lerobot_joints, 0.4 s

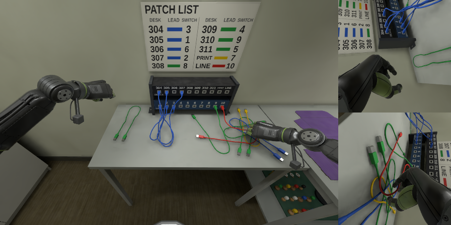R joints 32 80 -49 94 118 -24 -105, 517 -431 843, 67 -21 -71, 30 95 0, 16, tips 15 25 124, 15 69 126, 6 44 74, -10 41 65, -21 39 60. L joints 61 59 -47 104 62 -56 -39, 593 297 1006, 63 32 -71, -46 89 -1, 15, tips 15 -26 124, 15 -68 125, 7 -43 74, -10 -40 66, -22 -39 59. Torso joints 374. Base. Head 0 42. Camera 106 -1 1350, 75 0 -67, 0 -100 0
{"right_j1.pos": 31.5, "right_j2.pos": 80.4, "right_j3.pos": -49.4, "right_j4.pos": 93.9, "right_j5.pos": 118.5, "right_j6.pos": -24.0, "right_j7.pos": -104.8, "right_grip.pos": 17, "right_thumb_x.pos": 15.4, "right_thumb_y.pos": 25.3, "right_thumb_z.pos": 124.1, "right_index_x.pos": 15.2, "right_index_y.pos": 68.8, "right_index_z.pos": 125.7, "right_middle_x.pos": 6.3, "right_middle_y.pos": 43.6, "right_middle_z.pos": 73.7, "right_ring_x.pos": -9.8, "right_ring_y.pos": 40.9, "right_ring_z.pos": 65.2, "right_little_x.pos": -21.3, "right_little_y.pos": 39.3, "right_little_z.pos": 59.7, "left_j1.pos": 60.5, "left_j2.pos": 59.5, "left_j3.pos": -46.8, "left_j4.pos": 104.0, "left_j5.pos": 62.0, "left_j6.pos": -56.2, "left_j7.pos": -38.8, "left_grip.pos": 16, "left_thumb_x.pos": 14.9, "left_thumb_y.pos": -25.6, "left_thumb_z.pos": 124.1, "left_index_x.pos": 15.4, "left_index_y.pos": -68.2, "left_index_z.pos": 125.1, "left_middle_x.pos": 6.7, "left_middle_y.pos": -43.4, "left_middle_z.pos": 73.8, "left_ring_x.pos": -9.7, "left_ring_y.pos": -40.3, "left_ring_z.pos": 65.7, "left_little_x.pos": -21.5, "left_little_y.pos": -38.9, "left_little_z.pos": 59.2, "t1.pos": 374.2, "forward.pos": 0.0, "left.pos": 0.0, "turn_left.pos": 0.0, "pan.pos": 0.0, "tilt.pos": 41.6}

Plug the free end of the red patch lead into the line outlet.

{"right_j1.pos": 31.8, "right_j2.pos": 81.1, "right_j3.pos": -49.3, "right_j4.pos": 94.6, "right_j5.pos": 118.2, "right_j6.pos": -24.1, "right_j7.pos": -104.0, "right_grip.pos": 16, "right_thumb_x.pos": 15.9, "right_thumb_y.pos": 24.9, "right_thumb_z.pos": 123.5, "right_index_x.pos": 15.3, "right_index_y.pos": 67.9, "right_index_z.pos": 125.3, "right_middle_x.pos": 6.3, "right_middle_y.pos": 43.7, "right_middle_z.pos": 74.0, "right_ring_x.pos": -9.8, "right_ring_y.pos": 40.1, "right_ring_z.pos": 65.3, "right_little_x.pos": -21.0, "right_little_y.pos": 39.3, "right_little_z.pos": 59.8, "left_j1.pos": 60.5, "left_j2.pos": 59.5, "left_j3.pos": -46.8, "left_j4.pos": 104.1, "left_j5.pos": 62.0, "left_j6.pos": -56.2, "left_j7.pos": -38.8, "left_grip.pos": 16, "left_thumb_x.pos": 15.1, "left_thumb_y.pos": -25.5, "left_thumb_z.pos": 123.7, "left_index_x.pos": 14.9, "left_index_y.pos": -67.6, "left_index_z.pos": 124.9, "left_middle_x.pos": 6.6, "left_middle_y.pos": -43.6, "left_middle_z.pos": 73.3, "left_ring_x.pos": -9.7, "left_ring_y.pos": -40.2, "left_ring_z.pos": 65.8, "left_little_x.pos": -21.0, "left_little_y.pos": -38.8, "left_little_z.pos": 58.4, "t1.pos": 374.2, "forward.pos": 0.0, "left.pos": 0.0, "turn_left.pos": 0.0, "pan.pos": 0.0, "tilt.pos": 41.6}
